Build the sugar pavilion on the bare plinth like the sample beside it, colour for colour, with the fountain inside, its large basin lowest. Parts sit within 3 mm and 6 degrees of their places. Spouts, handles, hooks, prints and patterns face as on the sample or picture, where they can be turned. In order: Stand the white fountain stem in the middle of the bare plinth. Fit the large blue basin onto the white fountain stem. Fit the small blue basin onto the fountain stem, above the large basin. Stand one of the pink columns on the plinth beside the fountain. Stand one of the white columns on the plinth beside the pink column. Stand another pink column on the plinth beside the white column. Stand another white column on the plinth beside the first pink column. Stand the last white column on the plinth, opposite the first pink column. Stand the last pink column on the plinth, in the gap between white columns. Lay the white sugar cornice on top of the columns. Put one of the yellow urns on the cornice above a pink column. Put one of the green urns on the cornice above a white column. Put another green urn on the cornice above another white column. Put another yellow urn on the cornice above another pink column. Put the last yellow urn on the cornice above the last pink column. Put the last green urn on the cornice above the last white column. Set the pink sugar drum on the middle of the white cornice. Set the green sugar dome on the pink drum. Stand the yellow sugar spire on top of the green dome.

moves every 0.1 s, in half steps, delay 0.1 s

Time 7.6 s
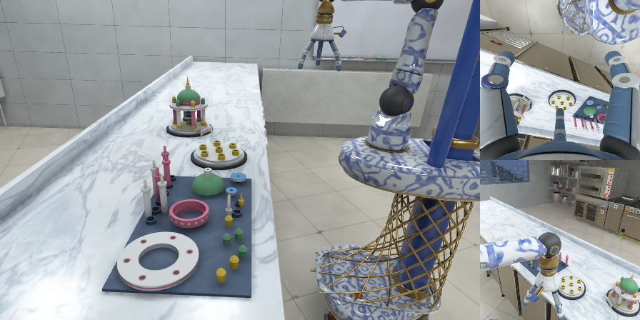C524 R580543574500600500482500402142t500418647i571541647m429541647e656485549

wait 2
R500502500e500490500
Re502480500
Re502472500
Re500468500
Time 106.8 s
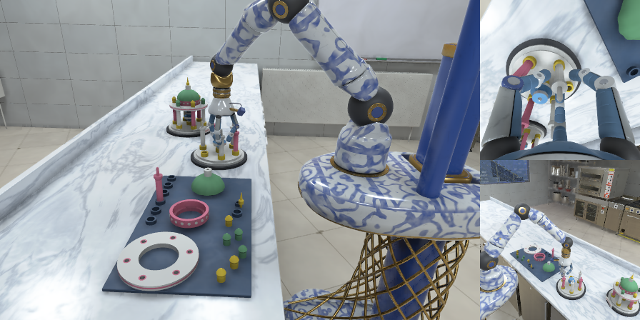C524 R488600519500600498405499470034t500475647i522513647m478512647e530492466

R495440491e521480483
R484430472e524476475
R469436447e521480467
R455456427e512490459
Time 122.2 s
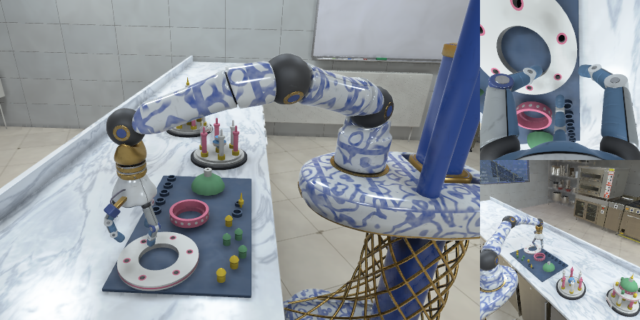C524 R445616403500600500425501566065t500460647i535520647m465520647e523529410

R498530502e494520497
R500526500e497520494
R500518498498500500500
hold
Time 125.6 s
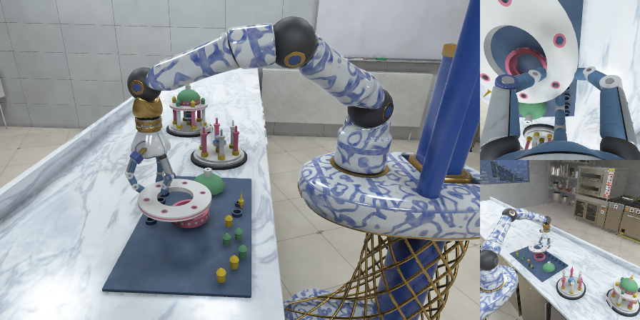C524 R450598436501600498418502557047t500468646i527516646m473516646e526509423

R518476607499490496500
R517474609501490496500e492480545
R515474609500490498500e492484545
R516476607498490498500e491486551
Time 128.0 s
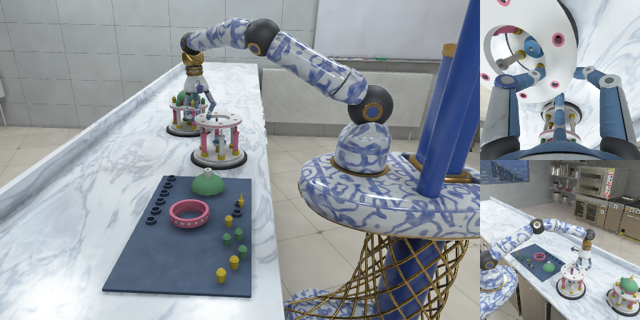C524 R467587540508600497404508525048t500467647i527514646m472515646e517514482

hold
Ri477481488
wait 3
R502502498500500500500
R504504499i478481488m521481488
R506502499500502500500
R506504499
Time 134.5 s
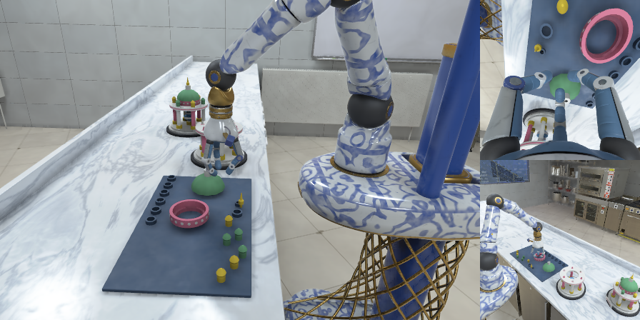C524 R491598445500600500403500524029t500477646i519511646m480511646e553484426

R523530408
R519536424
R513544449e493522465
R508546473e484524472
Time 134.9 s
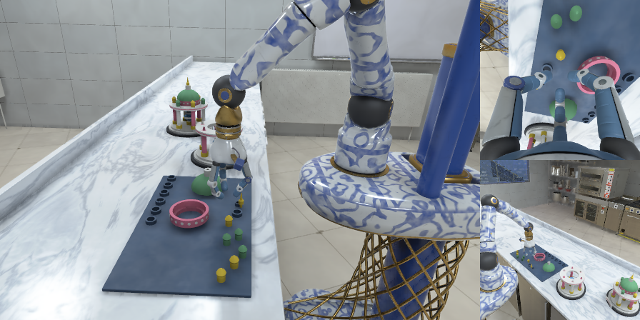C524 R496605427500600500403500523029t500477646i519511646m480511646e555487418

R504538488
R500524498
R500510500
hold
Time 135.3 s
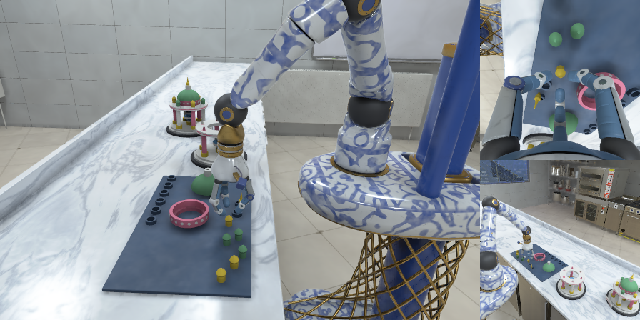C524 R496612425500600500403500523029t500477646i519511646m480511646e552490416

hold
hold
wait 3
R500508500
R500520500
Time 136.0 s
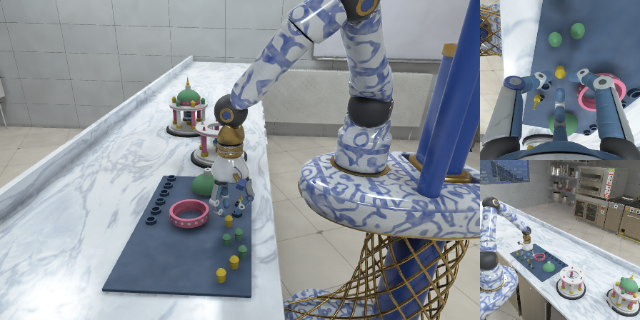C524 R496612425500600500403500523029t500477646i519511646m480511646e552490416

R498530500500498498500
R498534500
R500528500
R500518500
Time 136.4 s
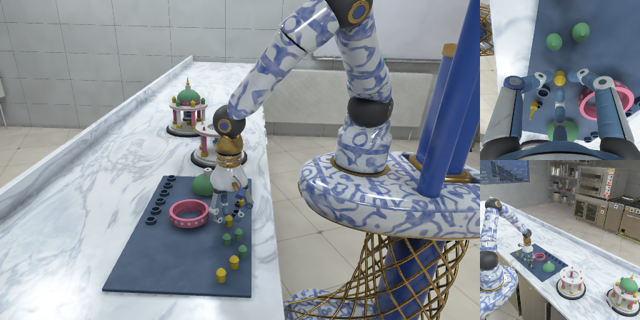C524 R496619425501600500402501522029t500477646i519511646m480511646e548494415

R502508498
R500502500
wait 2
Rt500502500i498499500m502499500
Rt500504500i497498500m504498500
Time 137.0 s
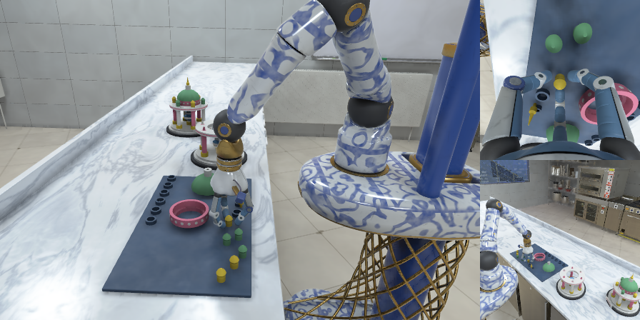C524 R496620425501600500402501522029t500478646i519511646m481511646e547494415

Rt500504500i496498500
Rt500504500i496498500m504498500
Rt500504500i496498500m504498500
Rt500504500i496498500m504498500
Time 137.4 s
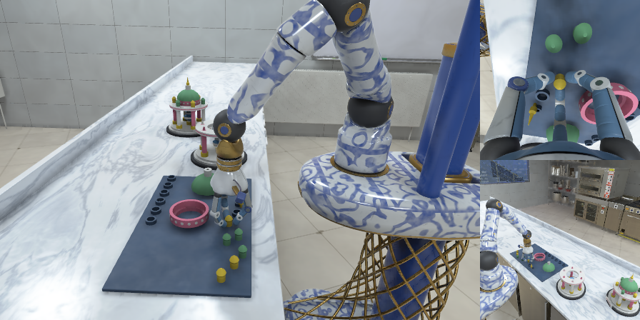C524 R496620425501600500402501522018t500483646i515509646m485509646e547494415

Rt500504500i496498500m504497500
Rt500501500i500499500m500499500
Rt500503498i496497497m504497497
Rt500504498i495497497m506497497
Rt500505498i494497497
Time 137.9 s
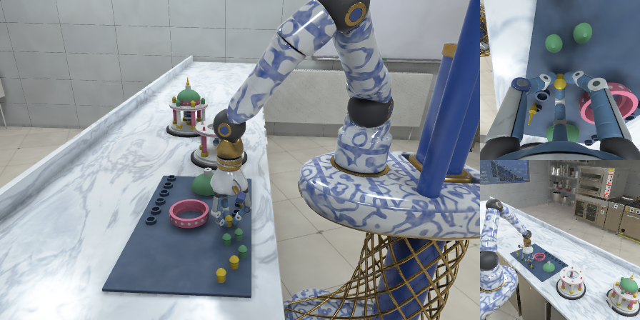C524 R496620425501600500402501522014t500485646i513507646m487508646e547494415

hold
Rm505497498
hold
hold
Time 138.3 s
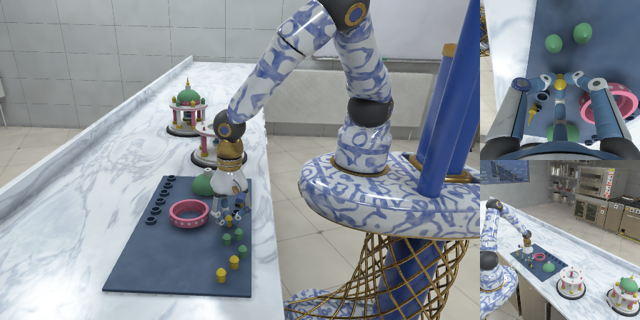C524 R496620425501600500402501522014t500486646i513508646m487508646e547494415

R500488500
R500470502
R501444510
R499424520
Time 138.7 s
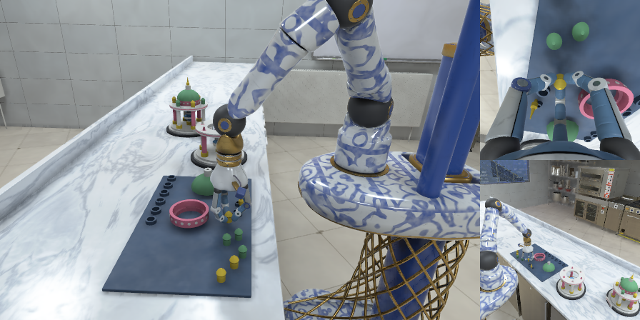C524 R496614425501600500402501522014t500486646i513508646m487508646e551491417

R496416542
R493420566e529464542
R490440587e510474544
R488458599e496482544
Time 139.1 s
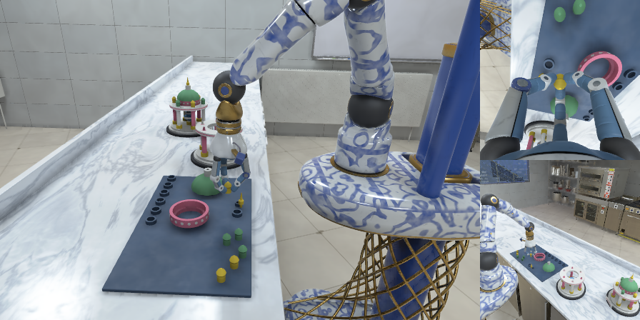C524 R495598438500600499402500522014t500486646i513508646m487508646e556483426

R487470607e484488544
R489476612e478494541
R489480610e474498539
R487480609e473502539
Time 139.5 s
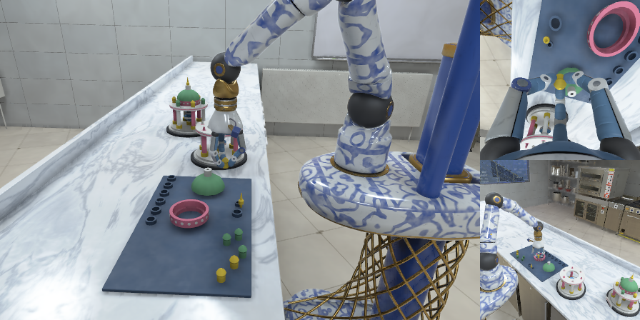C524 R492592461501600499402501522014t500486646i513508646m487508646e552481435

R487480609e471506538
R487480611e467508538
R487480609e464510540
R487478609e464514542
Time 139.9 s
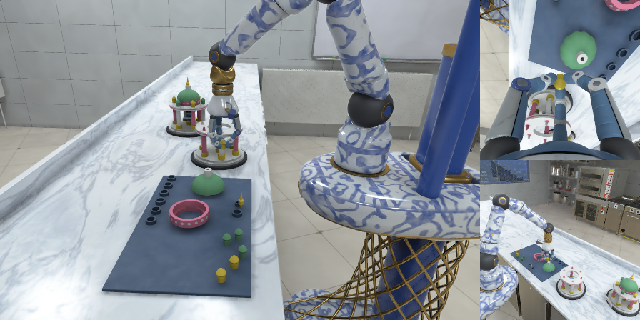C524 R490588484501600499402501522014t500486646i513508646m487508646e545482443

R489478610e464516543
R489480608e461518547
R487480609e461522551
R487480609i495498498m505496497e460526555
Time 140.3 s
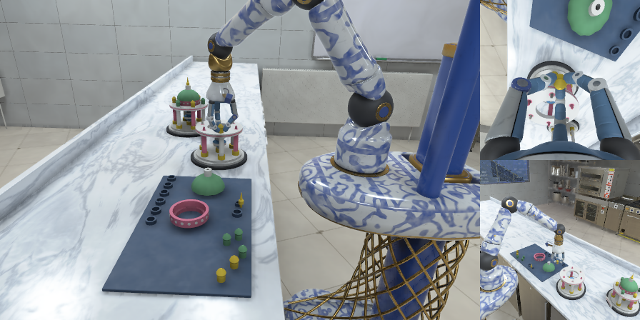C524 R487583508501600499402501522014t500486646i513508646m487508646e537486454

R487480609e464530560
R487480609e465532566
R487480609e468536570
R489480610e470540575
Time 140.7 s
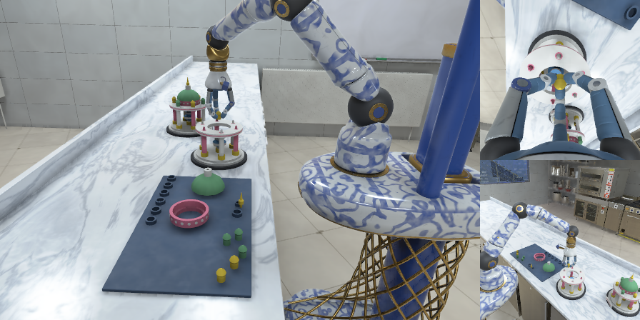C524 R484579531501600499402501522013t500486646i513508646m487508646e529493467

R490490604
R490504591
R493524566
R495540538
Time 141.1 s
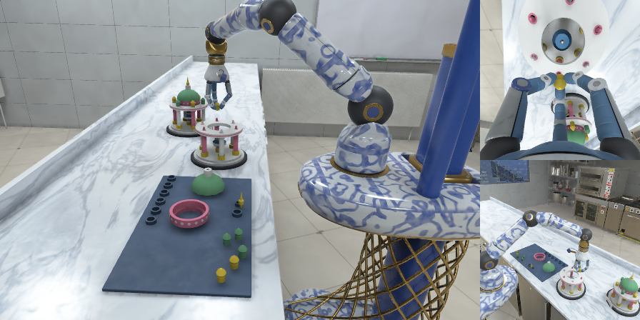C524 R483580550501600499402501522013t500486646i513508646m487508646e525502482

R498538514
R499526504
R500512500
R500504498500500500500
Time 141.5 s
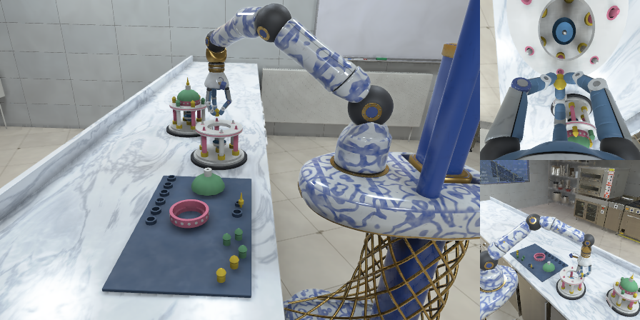C524 R482586552500600499402501522013t500486646i513508646m487508646e523505484

R500500498
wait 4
R500500500
R498504500
R498506502
